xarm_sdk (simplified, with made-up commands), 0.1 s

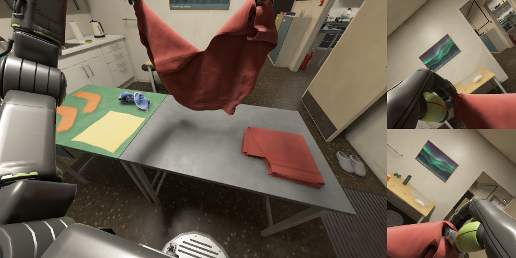R 659 -29 1341, 59 9 -80, 80 12 59, 0, tips 18 47 121, 19 61 126, 4 58 125, -13 51 121, -28 53 109. L 658 377 1340, 59 -6 -80, -80 7 -60, 0, tips 13 -52 119, 24 -58 127, 3 -55 125, -12 -49 122, -28 -51 110. Base. Head 15 44. Camera 103 23 1332, 70 19 -69, 26 -97 0
right.set_servo_cartesian([659.4, -29.2, 1341.2, 143.5, -0.2, 98.8])
right.set_gripper_position(0)
right.move_thumb(18.1, 46.8, 120.7)
right.move_index(19.1, 60.8, 126.2)
right.move_middle(4.2, 57.5, 125.3)
right.move_ring(-12.9, 50.9, 121.4)
right.move_little(-27.7, 52.6, 109.1)
left.set_servo_cartesian([658.4, 376.9, 1340.4, -143.3, -0.2, -95.1])
left.set_gripper_position(0)
left.move_thumb(13.4, -51.8, 119.2)
left.move_index(23.9, -58.5, 126.7)
left.move_middle(3.4, -54.7, 125.3)
left.move_ring(-12.2, -49.1, 121.7)
left.move_little(-27.6, -51.0, 109.6)
base.move(0.0, 0.0, 0.0)
head.move(15.0, 43.7)

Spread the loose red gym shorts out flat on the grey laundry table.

right.set_servo_cartesian([683.0, -32.2, 1329.4, 142.6, -0.2, 98.4])
right.move_thumb(20.8, 75.6, 102.5)
right.move_index(19.9, 33.6, 114.0)
right.move_middle(4.3, 45.9, 119.6)
right.move_ring(-13.0, 50.8, 121.4)
right.move_little(-27.6, 53.0, 109.1)
left.set_servo_cartesian([683.6, 376.6, 1328.8, -142.1, -0.3, -95.1])
left.move_thumb(20.3, -77.3, 102.6)
left.move_index(19.0, -31.7, 114.4)
left.move_middle(4.7, -43.4, 119.7)
left.move_little(-27.5, -51.0, 109.6)
